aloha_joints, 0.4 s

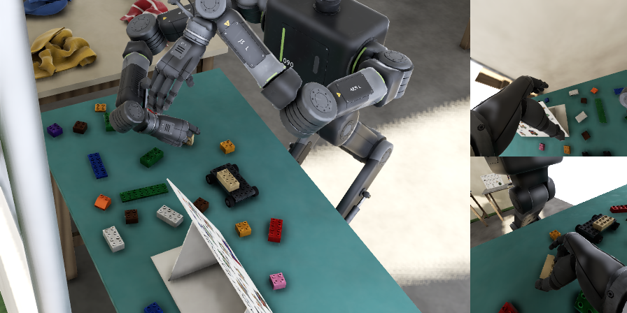R joints 59 45 -74 88 115 -106 -56, 290 -231 54, -63 -32 -71, -44 90 0, 52, tips 14 1 125, 15 93 125, 6 44 74, -10 41 66, -22 39 59. L joints 102 1 -60 82 55 -112 67, 500 -59 397, 0 0 -100, -100 0 0, 96, tips 15 12 123, 21 -106 124, 4 -106 125, -13 -107 122, -28 -104 102. Torso joints 261. Base. Camera 1318 796 1341, -57 -45 -69, -68 73 8
[1.784, 0.020, -1.044, 1.439, 0.964, -1.950, 1.164, 1.00, 0.015, 0.012, 0.123, 0.021, -0.106, 0.124, 0.004, -0.106, 0.125, -0.013, -0.107, 0.122, -0.028, -0.104, 0.102, 1.030, 0.784, -1.287, 1.537, 2.013, -1.858, -0.971, 0.55, 0.014, 0.001, 0.125, 0.015, 0.093, 0.125, 0.006, 0.044, 0.074, -0.010, 0.041, 0.066, -0.022, 0.039, 0.059, 0.261, 0.000, 0.000, 0.000]

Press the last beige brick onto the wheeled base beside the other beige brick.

[1.784, 0.020, -1.044, 1.439, 0.964, -1.950, 1.164, 1.00, 0.015, 0.012, 0.123, 0.021, -0.106, 0.124, 0.004, -0.106, 0.125, -0.013, -0.107, 0.122, -0.028, -0.104, 0.102, 0.992, 0.751, -1.299, 1.465, 1.969, -1.834, -1.027, 0.54, 0.015, 0.001, 0.125, 0.015, 0.093, 0.125, 0.006, 0.044, 0.074, -0.010, 0.041, 0.066, -0.021, 0.039, 0.060, 0.261, 0.000, 0.000, 0.000]
